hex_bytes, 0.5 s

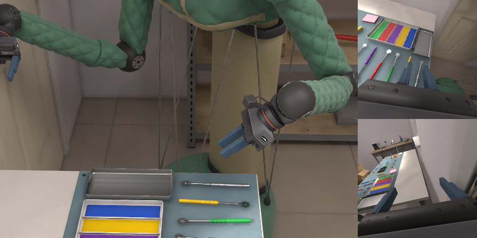R -515 831 1263, -6 30 -95, -100 2 6, 110. L 102 904 1047, -76 65 -4, -3 2 100, 28. Camera 1859, -1 61 79, 100 1 0

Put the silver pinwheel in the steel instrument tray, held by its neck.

8008008008008008000005EA975B9E7146B489FBE1
